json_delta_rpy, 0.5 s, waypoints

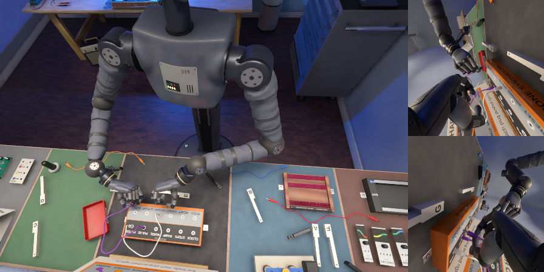R 514 -136 93, 77 42 -49, -48 88 1, 0, tips 18 35 106, 19 55 108, 7 45 62, -10 43 56, -22 41 51. L 485 -9 135, 87 0 -49, -2 100 -4, 15, tips 17 -25 106, 17 -68 108, 6 -43 74, -10 -40 66, -21 -39 59. Base. Camera 541 228 944, -43 -18 -88, -26 96 -6

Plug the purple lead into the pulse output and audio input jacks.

{"right": {"position": {"x": 30.1, "y": 5.1, "z": -9.9}, "rotation": {"roll": 0.0, "pitch": 0.0, "yaw": -4.0}, "grip": 0.01, "thumb": {"thumb_x": 1.0, "thumb_y": 8.0, "thumb_z": -4.0}, "index": {"index_x": 2.0, "index_y": -9.0, "index_z": -5.0}, "middle": {"middle_x": 0.0, "middle_y": -0.8, "middle_z": 0.7}, "ring": {"ring_x": -0.2, "ring_y": -0.1, "ring_z": 0.2}, "little": {"little_x": 0.5, "little_y": -0.2, "little_z": 0.5}}, "left": {"position": {"x": 0.0, "y": -0.1, "z": -0.3}, "thumb": {"thumb_x": 0.0, "thumb_y": 0.3, "thumb_z": 0.6}, "index": {"index_x": 0.0, "index_y": 0.2, "index_z": 0.0}, "middle": {"middle_x": -0.1, "middle_y": -0.3, "middle_z": -0.7}, "ring": {"ring_x": 0.0, "ring_y": 0.0, "ring_z": -0.1}, "little": {"little_x": 0.4, "little_y": 0.0, "little_z": 0.2}}}
